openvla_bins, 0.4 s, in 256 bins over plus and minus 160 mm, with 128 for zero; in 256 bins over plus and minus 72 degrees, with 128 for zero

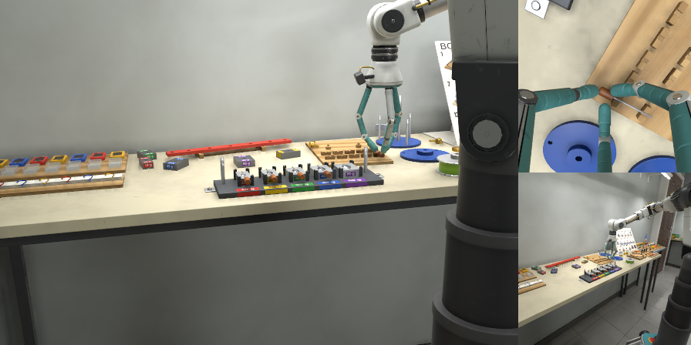R 292 -61 1317, 3 96 27, -12 -26 96, 17, tips 0 -15 199, 13 7 199, -13 8 199. Base. Camera 342, -3 -96 -27

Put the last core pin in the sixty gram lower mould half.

128 133 130 128 128 128 26 128 128 128 128 128 128 128 128 128 128 128 128
